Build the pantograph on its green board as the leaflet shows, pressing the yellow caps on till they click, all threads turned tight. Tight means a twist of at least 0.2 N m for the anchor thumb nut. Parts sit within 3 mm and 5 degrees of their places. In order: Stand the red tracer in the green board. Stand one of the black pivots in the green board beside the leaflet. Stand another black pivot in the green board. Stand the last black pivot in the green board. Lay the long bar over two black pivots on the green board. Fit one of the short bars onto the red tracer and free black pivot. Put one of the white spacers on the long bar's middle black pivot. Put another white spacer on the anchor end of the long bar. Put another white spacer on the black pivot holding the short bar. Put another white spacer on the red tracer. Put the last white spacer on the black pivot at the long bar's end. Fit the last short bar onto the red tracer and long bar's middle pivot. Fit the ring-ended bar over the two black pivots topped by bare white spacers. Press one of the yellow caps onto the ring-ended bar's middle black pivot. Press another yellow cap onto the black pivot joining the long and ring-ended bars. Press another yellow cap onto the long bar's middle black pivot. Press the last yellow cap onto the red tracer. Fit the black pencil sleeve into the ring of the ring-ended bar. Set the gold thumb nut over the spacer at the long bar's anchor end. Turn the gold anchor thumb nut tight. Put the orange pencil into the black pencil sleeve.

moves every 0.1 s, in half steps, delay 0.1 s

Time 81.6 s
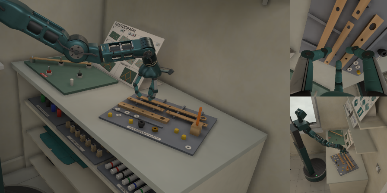C525 R518633537499600500452500412044t500470652i527515653m474515653e445579508

hold
R500502500
hold
hold
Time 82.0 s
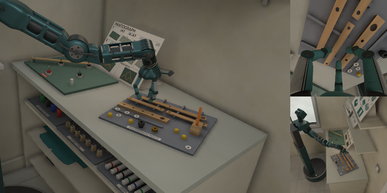C525 R518634537500600500452500412044t500470652i527515653m474515653e445579508

hold
R500516500
R500530500
R500534500
R500532500
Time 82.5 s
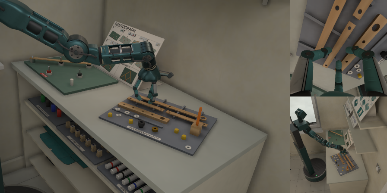C525 R518638537500600500452500412044t500470652i527515653m474515653e445580508

R500526500
R499522502
R499512502
hold
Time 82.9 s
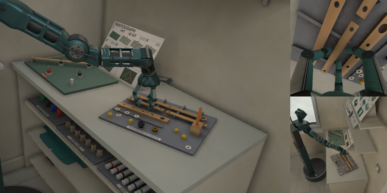C525 R518644537500600500452500412044t500470652i527515653m474515653e445579508

hold
Rt500502500i497498500m503498500
Rt500505500i495497500m505497500
hold
Rt500505500i495497500m505497500
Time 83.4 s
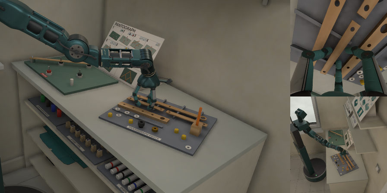C525 R518644537500600500452500412039t500472652i524514653m476514653e445579508

Rt500505500i495497500m505497500
Rt500502500i495497500m505497500
Rt500499500i494497500m501500500
Ri494496499m500500499
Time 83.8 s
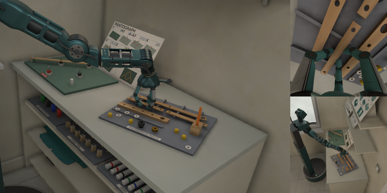C525 R518644537500600500452500412030t500475653i520512653m481511653e445579508

Ri494496499
Rt500505498i496498498m506497498
Rt500508497i496497497m508495497
Rm507496498
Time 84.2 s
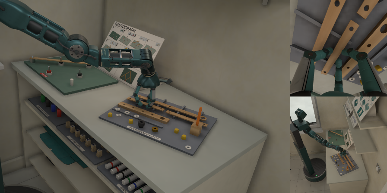C525 R518644537500600500452500412027t500474653i515509653m482511652e445579508

Rt500506498m504498499
Ri497497498m502498499
Ri497497499m502498499
R500496500i498497499m502497499
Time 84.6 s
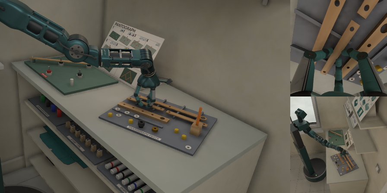C525 R518644537500600500452500412024t500474653i515509652m484509652e445579508

R495480504i498497499m502497499
R482460511500498500500i498496498m502497498
R456450525500494500500i498496498m502497498
R432450537500492500500t500507498i499496499m502496499
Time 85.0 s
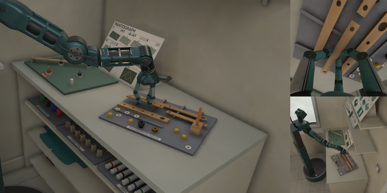C525 R516640538500600501453500412024t500474653i515509652m484509652e443582508

R418458546499490502500i499496499m502496499
R412466551499488502500i499496499m502496499
R410472553499488502500i499496499m502496499
R409476554499488502500i499496499m502496499
